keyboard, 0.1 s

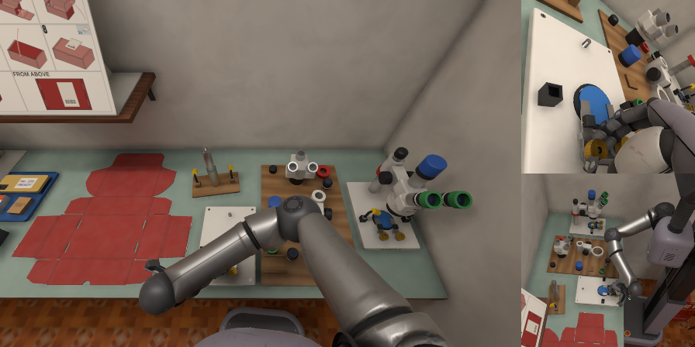R -124 636 135, 0 100 0, 73 0 68, 15, tips 12 24 104, 20 52 106, 5 53 105, -8 36 47. Base. Camera 683, 0 81 59, 100 0 0

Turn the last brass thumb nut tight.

> a1 r1 w1 q10 x14 thumb -1 -6 1 index 1 4 1 middle 0 3 1
